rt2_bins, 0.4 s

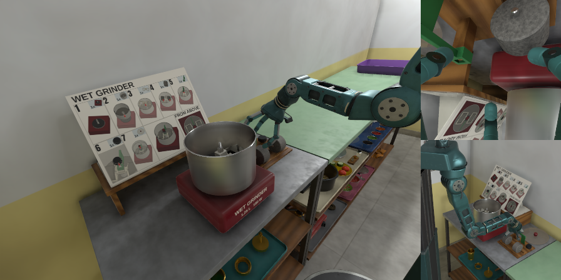R 403 360 118, -13 62 -77, -97 6 21, 97, tips 0 -57 153, 49 28 152, -49 28 152. Base. Camera -311 418 514, 86 15 -49, 10 -99 -12

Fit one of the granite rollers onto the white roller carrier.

0 128 128 128 128 128 128 115 128 148 130 139 134 128 140 121 130 128 128 128
